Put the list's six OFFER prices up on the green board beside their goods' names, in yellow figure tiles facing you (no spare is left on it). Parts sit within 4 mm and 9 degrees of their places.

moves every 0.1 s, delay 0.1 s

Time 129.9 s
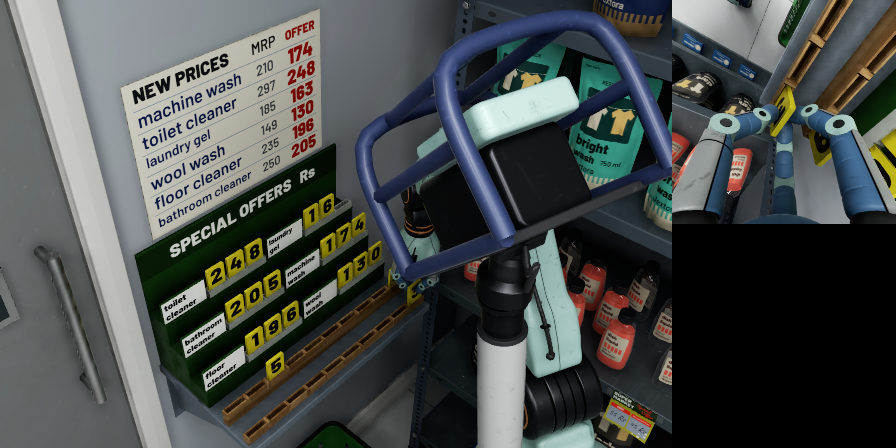C539 R544757522501600499427501569008t500485647i511507646m492505647e560632463

R495463505t500515492i484490490m514490489
R489457510t500515492i485491490m515489489
R483458516501500501500m515490489
R476461522
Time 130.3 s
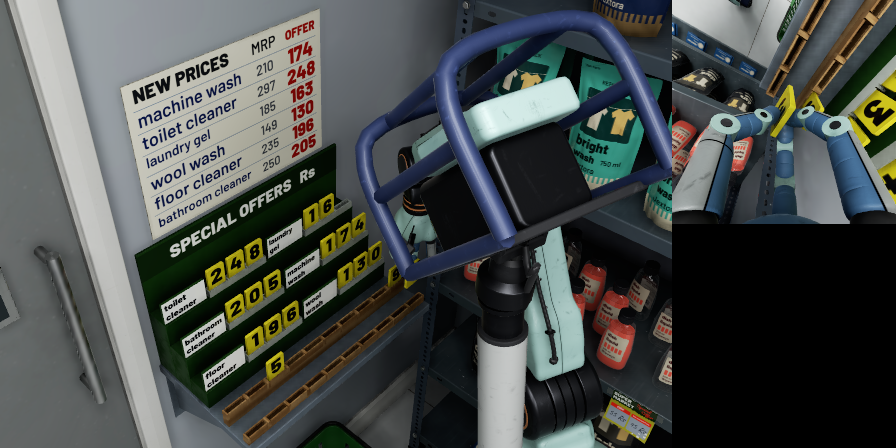C539 R541743524501600499427501569002t500488646i506505645m495504645e562629457

R473467525
R471469528
R470471529
R469474529501500501500
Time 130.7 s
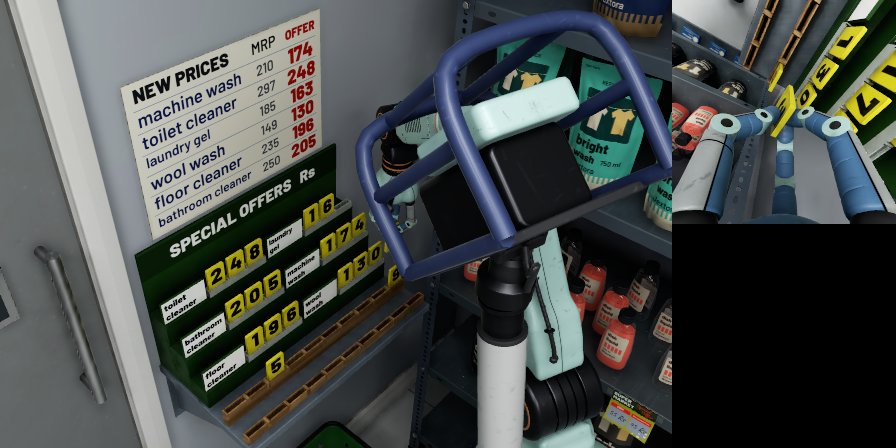C539 R530727535500600500427500569002t500488646i506505645m495505645e559631459

R467476531
R467480531
R468486531501500501500
R471494527
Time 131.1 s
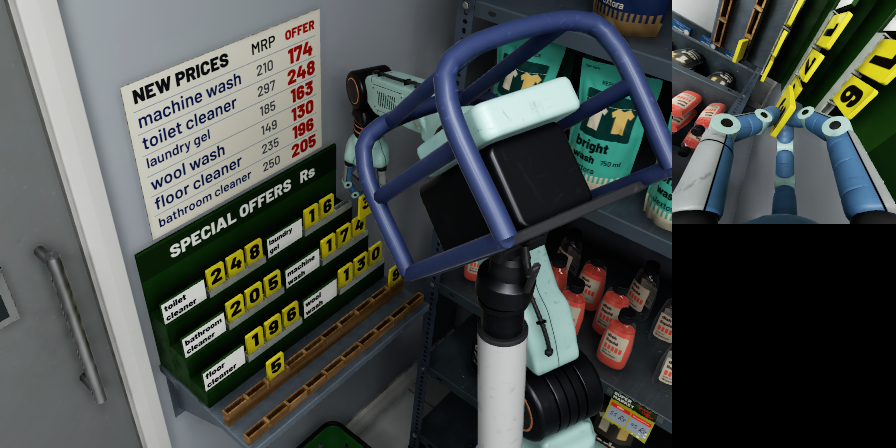C539 R516716548500600501428499569002t500488646i506505645m495505645e553639469

R477501522
R486506513
R493508506
R498505502
